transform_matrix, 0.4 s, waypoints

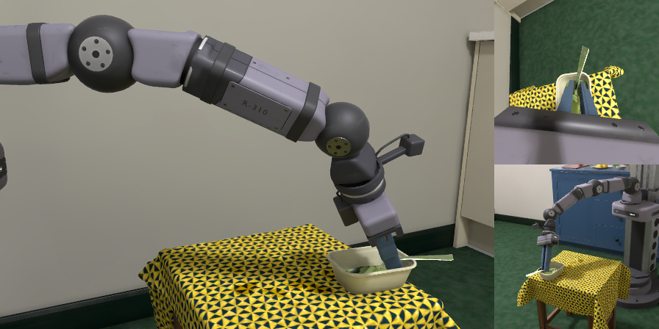R 768 24 492, 45 33 -83, 1 -93 -37, 15. Camera 462 -618 805, 11 97 -23, 99 -11 0
matrix: 0.893 0.013 0.451 0.768 -0.156 -0.930 0.334 0.024 0.423 -0.369 -0.828 0.492; gripper: 0.015

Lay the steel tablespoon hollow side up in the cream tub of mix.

matrix: 0.892 0.012 0.452 0.752 -0.156 -0.930 0.334 0.013 0.424 -0.368 -0.827 0.522; gripper: 0.030
